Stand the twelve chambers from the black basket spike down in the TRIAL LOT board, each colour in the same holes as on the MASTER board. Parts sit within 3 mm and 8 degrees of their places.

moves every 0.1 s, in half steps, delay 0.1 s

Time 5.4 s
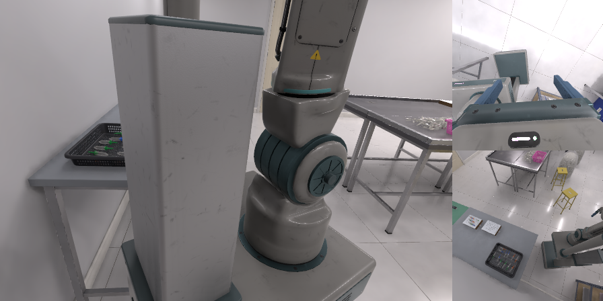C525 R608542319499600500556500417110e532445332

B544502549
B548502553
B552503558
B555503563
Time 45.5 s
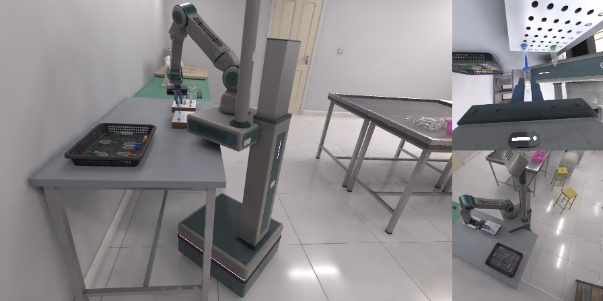C525 R444586567527548416595501531013e448481576

R500516500502500500500
hold
R500500500
hold
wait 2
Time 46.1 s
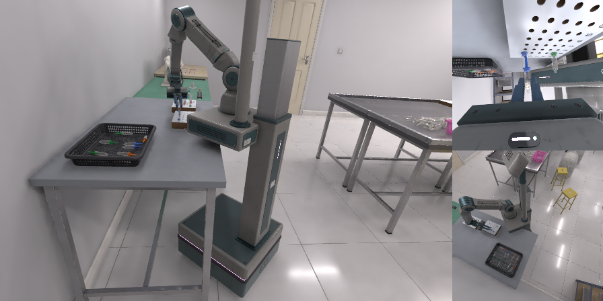C525 R444588567527549417595501531013e447482576

R500506500
R500512500e490512500
R500524500e485520502
R500532500
R500536500
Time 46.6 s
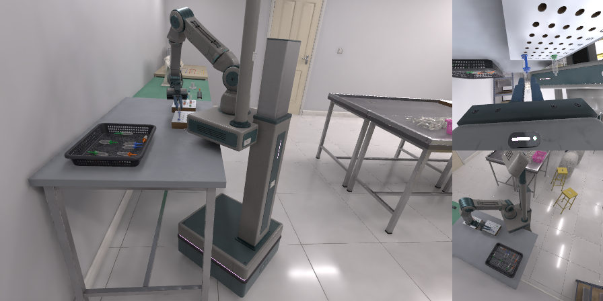C525 R444591567527548417595501531013e445486577

R500534500
R500526498
R500516500
hold
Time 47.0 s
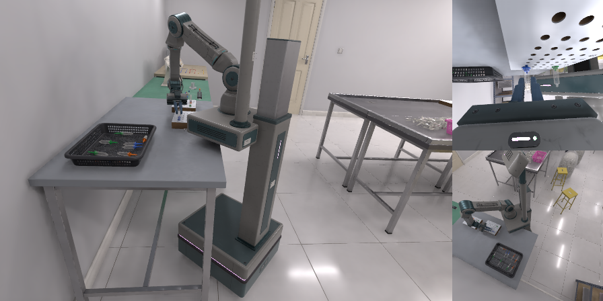C525 R444598567527548417595501531013e443490579

hold
hold
R500500500500500500515
R500500500500500500509
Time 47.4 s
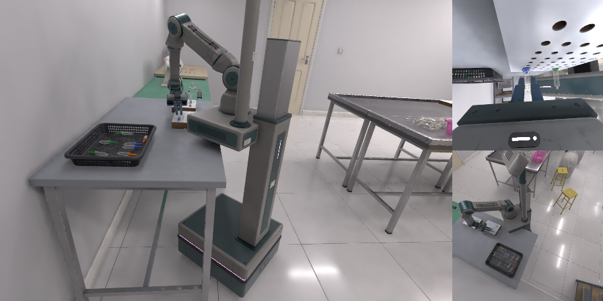C525 R444598567527549417595501531017e443490579

hold
hold
hold
hold
R500484500
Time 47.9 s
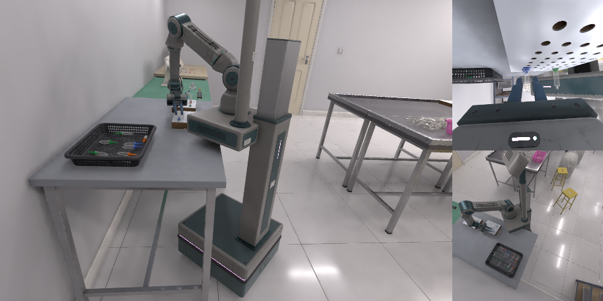C525 R444598567527549417595501531022e443490579

R500462498500500502500
R497434495500496510500
R493416488497488520500
R484432475495478538500
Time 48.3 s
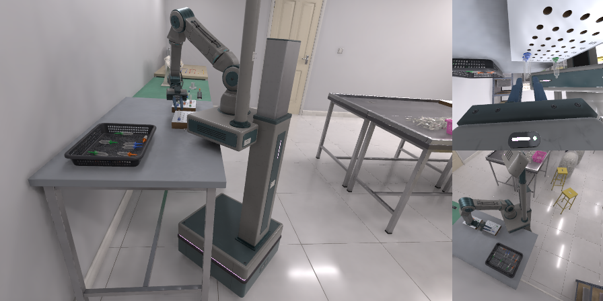C525 R443586566526550417593509534022e449480575

R478464466493470552500e530456472
R471488460493466560500
R469498457493464560500
R471502458496462559500
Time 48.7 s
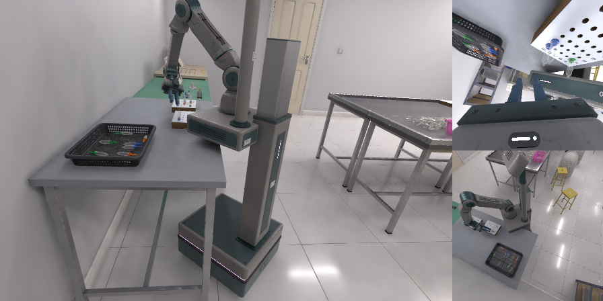C525 R437581558523556421571546553022e455472570

R471502458496460559500
R472504456496460559500
R473504458496460557500
R475506459497458555500
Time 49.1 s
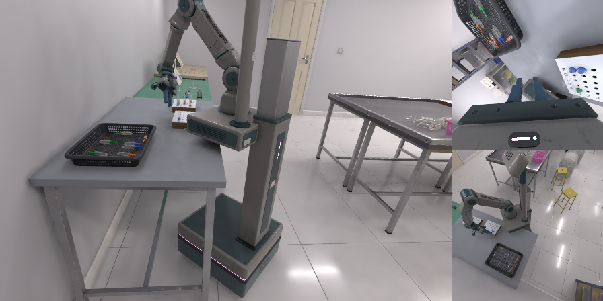C525 R432582549521563425528569567022e458469568

R474506456499456555500
R474508454499456555500
R476508455499454553500
R478508457499454553500
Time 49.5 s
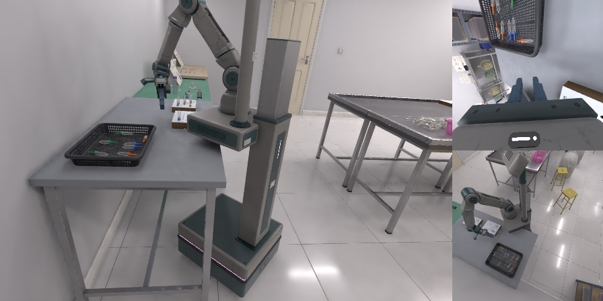C525 R426584539518570431476571566022e459467565

R478510455499452551500
R478510455499452551500
R479512453502450550500
R480514456502450548500
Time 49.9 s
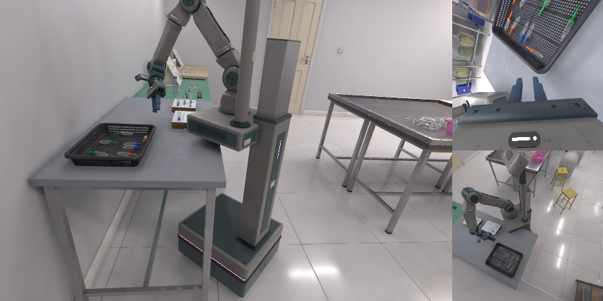C525 R422586530514576436430553548022e460466564

R483514454502448548500e493500486
R483514454503448546500e491502485
R483514454503446546500e491504487
R483518454503448544500
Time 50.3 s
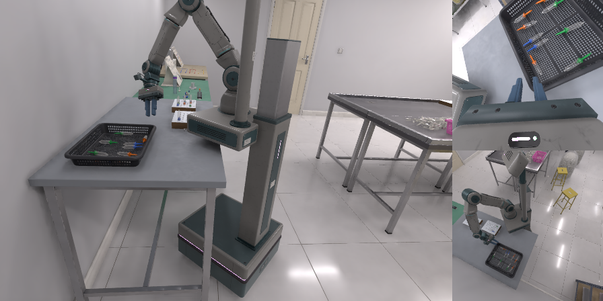C525 R418589520511581443404524515022e458466561

R484522457504452540500
R487534462503462530500
R489544468501474519500
R492540482502488509500
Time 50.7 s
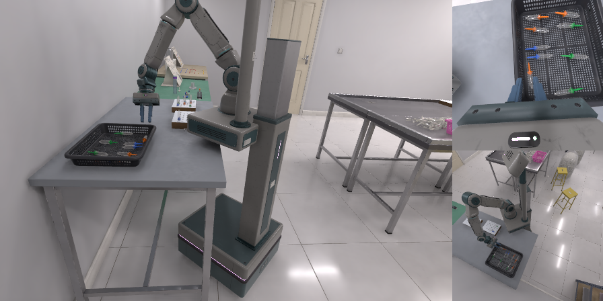C525 R415597511508584447401501487022e452471561

R497528495
hold
R502504500
hold
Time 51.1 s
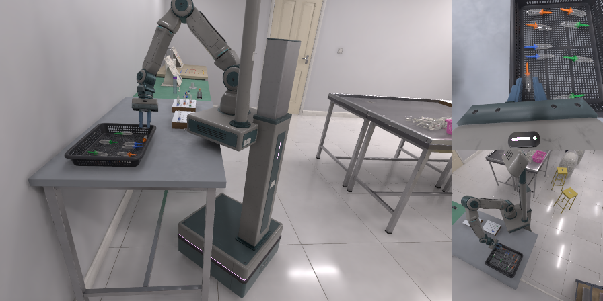C525 R415600511508585447401500486022e450473561

hold
R500500502
hold
hold
hold
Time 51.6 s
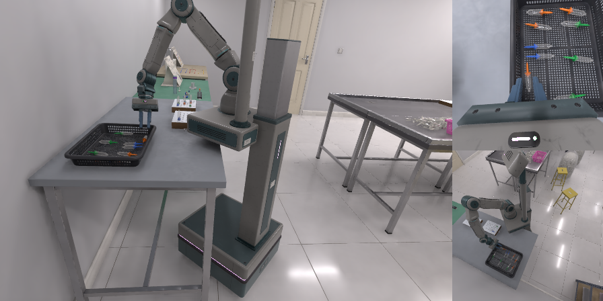C525 R415600511508585448401500486022e450473561

R500516500
R500534502
R498544501
R500546502
